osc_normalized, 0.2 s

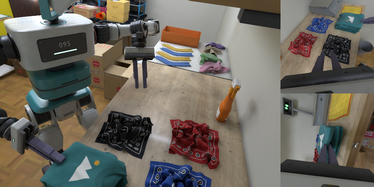R 483 -206 929, 83 43 -36, -31 -19 -93, 7. L 426 196 1033, 54 -34 -77, -53 -85 0, 24. Base. Camera 887 -285 1466, -56 59 -58, 68 73 9

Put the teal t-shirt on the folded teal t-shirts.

[0.000, 0.000, 0.000, 0.000, 0.000, 0.000, 0.57, 0.000, 0.000, 0.000, 0.000, 0.000, 0.000, 0.62, 0.000, 0.000, 0.000]
